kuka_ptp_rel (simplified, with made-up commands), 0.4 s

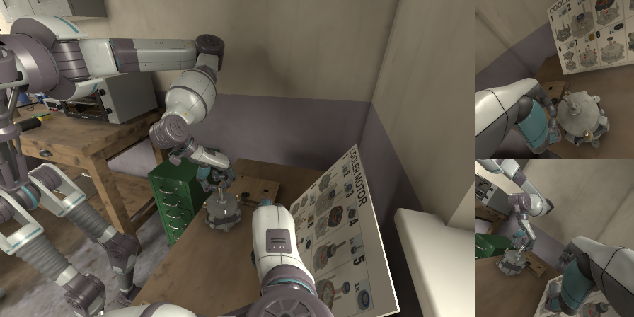R joints 76 30 -42 72 119 -80 -76, 770 -63 169, -9 56 -82, -14 81 57, 19, tips 24 31 133, 25 86 135, 8 54 93. L joints 115 46 -117 132 41 -93 129, 566 169 78, 0 0 -100, -82 -57 0, 0, tips 24 -45 133, 27 -70 135, 9 -55 84. Torso joints 458. Base. Camera 811 -359 535, -27 82 -51, 96 28 -4

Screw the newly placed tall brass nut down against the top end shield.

R: PTP_REL {A1 0.00, A2 0.04, A3 0.02, A4 0.08, A5 0.01, A6 0.01, A7 0.03}
L: PTP_REL {A1 7.53, A2 10.51, A3 -8.70, A4 -0.23, A5 -7.78, A6 35.52, A7 -41.06}
L: SET_thumb({thumb_x -0.1, thumb_y -3.2, thumb_z -2.4})
L: SET_index({index_x 0.2, index_y 2.1, index_z -0.9})
L: SET_middle({middle_x 0.0, middle_y -1.0, middle_z -3.1})
